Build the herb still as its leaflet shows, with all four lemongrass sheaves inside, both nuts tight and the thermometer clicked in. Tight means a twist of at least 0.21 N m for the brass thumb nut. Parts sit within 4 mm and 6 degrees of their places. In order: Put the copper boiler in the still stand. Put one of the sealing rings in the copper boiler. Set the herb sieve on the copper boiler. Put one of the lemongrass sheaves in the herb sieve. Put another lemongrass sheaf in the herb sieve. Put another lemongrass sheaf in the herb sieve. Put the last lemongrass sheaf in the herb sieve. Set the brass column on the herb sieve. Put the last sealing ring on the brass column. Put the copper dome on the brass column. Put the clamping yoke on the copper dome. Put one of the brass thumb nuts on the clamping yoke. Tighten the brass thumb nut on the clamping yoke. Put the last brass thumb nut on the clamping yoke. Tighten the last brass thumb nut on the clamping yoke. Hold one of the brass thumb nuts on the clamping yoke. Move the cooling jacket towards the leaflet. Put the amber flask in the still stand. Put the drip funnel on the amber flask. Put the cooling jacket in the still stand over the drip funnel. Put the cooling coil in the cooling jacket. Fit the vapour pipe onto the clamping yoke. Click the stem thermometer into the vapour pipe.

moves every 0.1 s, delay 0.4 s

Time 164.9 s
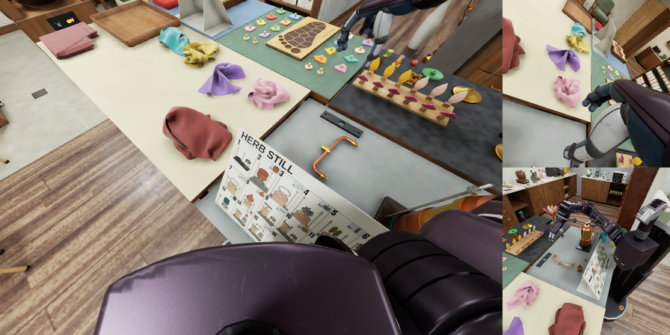C562 R553548342501600501455499589059t512504605i520575605m506575605r491534555l481534549e605525272

R527546522500520500500
R526545522500520500500
R525545522500520500500
R525545521501520500500e499510506
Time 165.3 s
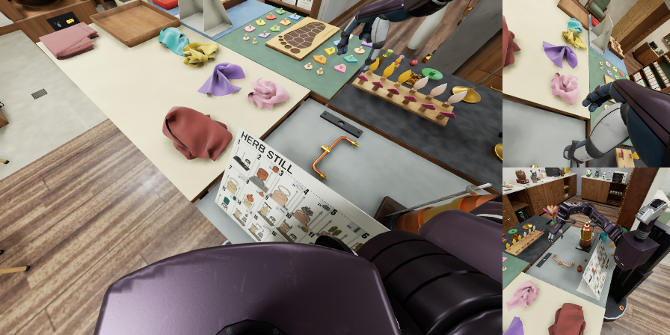C562 R558556346501600501465499594059t512504605i520575605m506575605r491534555l481534549e606528272

R527545522501521500500e497508509
R527544522501520500500
R526545521500520500500
R526545521500520499500
